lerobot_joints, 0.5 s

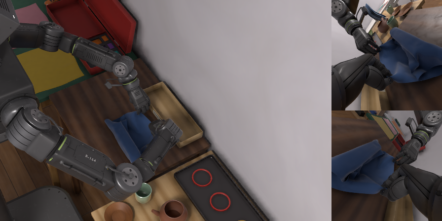R joints 45 42 -64 79 93 -52 -72, 522 -165 852, 14 1 -99, 5 100 2, 0, tips 12 27 104, 17 36 103, 3 34 104, -11 38 102, -23 40 92. L joints 53 19 -76 72 80 -46 -51, 525 -26 852, 14 -2 -99, -2 100 -2, 0, tips 12 -29 103, 18 -38 104, 3 -35 103, -11 -38 102, -23 -40 92. Torso joints 811. Base. Camera -61 -1050 2373, 35 51 -79, 85 -52 5
{"right_j1.pos": 45.0, "right_j2.pos": 41.9, "right_j3.pos": -64.3, "right_j4.pos": 79.0, "right_j5.pos": 92.8, "right_j6.pos": -52.4, "right_j7.pos": -71.7, "right_grip.pos": 0, "right_thumb_x.pos": 12.3, "right_thumb_y.pos": 27.0, "right_thumb_z.pos": 103.6, "right_index_x.pos": 17.2, "right_index_y.pos": 36.1, "right_index_z.pos": 103.3, "right_middle_x.pos": 3.3, "right_middle_y.pos": 34.5, "right_middle_z.pos": 103.6, "right_ring_x.pos": -10.8, "right_ring_y.pos": 38.3, "right_ring_z.pos": 102.5, "right_little_x.pos": -23.5, "right_little_y.pos": 39.7, "right_little_z.pos": 92.0, "left_j1.pos": 52.9, "left_j2.pos": 18.8, "left_j3.pos": -76.3, "left_j4.pos": 71.6, "left_j5.pos": 80.0, "left_j6.pos": -46.2, "left_j7.pos": -51.3, "left_grip.pos": 0, "left_thumb_x.pos": 12.3, "left_thumb_y.pos": -29.4, "left_thumb_z.pos": 102.7, "left_index_x.pos": 17.7, "left_index_y.pos": -38.1, "left_index_z.pos": 104.1, "left_middle_x.pos": 3.1, "left_middle_y.pos": -35.2, "left_middle_z.pos": 103.5, "left_ring_x.pos": -10.8, "left_ring_y.pos": -38.3, "left_ring_z.pos": 102.1, "left_little_x.pos": -23.3, "left_little_y.pos": -39.9, "left_little_z.pos": 91.9, "t1.pos": 811.1, "forward.pos": 0.0, "left.pos": 0.0, "turn_left.pos": 0.0}

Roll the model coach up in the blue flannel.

{"right_j1.pos": 41.6, "right_j2.pos": 52.2, "right_j3.pos": -64.3, "right_j4.pos": 98.6, "right_j5.pos": 86.7, "right_j6.pos": -47.9, "right_j7.pos": -60.6, "right_grip.pos": 0, "right_thumb_x.pos": 15.2, "right_thumb_y.pos": 49.1, "right_thumb_z.pos": 94.3, "right_index_x.pos": 15.5, "right_index_y.pos": 24.2, "right_index_z.pos": 97.0, "right_middle_x.pos": 4.5, "right_middle_y.pos": 30.8, "right_middle_z.pos": 101.6, "right_ring_x.pos": -10.7, "right_ring_y.pos": 38.6, "right_ring_z.pos": 102.4, "right_little_x.pos": -23.4, "right_little_y.pos": 40.4, "right_little_z.pos": 92.0, "left_j1.pos": 52.5, "left_j2.pos": 26.8, "left_j3.pos": -78.3, "left_j4.pos": 92.6, "left_j5.pos": 67.0, "left_j6.pos": -47.0, "left_j7.pos": -33.8, "left_grip.pos": 0, "left_thumb_x.pos": 15.8, "left_thumb_y.pos": -48.7, "left_thumb_z.pos": 94.5, "left_index_x.pos": 15.5, "left_index_y.pos": -24.6, "left_index_z.pos": 96.9, "left_middle_x.pos": 4.5, "left_middle_y.pos": -31.3, "left_middle_z.pos": 101.1, "left_ring_x.pos": -10.8, "left_ring_y.pos": -38.5, "left_ring_z.pos": 102.0, "left_little_x.pos": -23.2, "left_little_y.pos": -40.1, "left_little_z.pos": 91.9, "t1.pos": 811.1, "forward.pos": -0.1, "left.pos": 0.0, "turn_left.pos": 0.0}
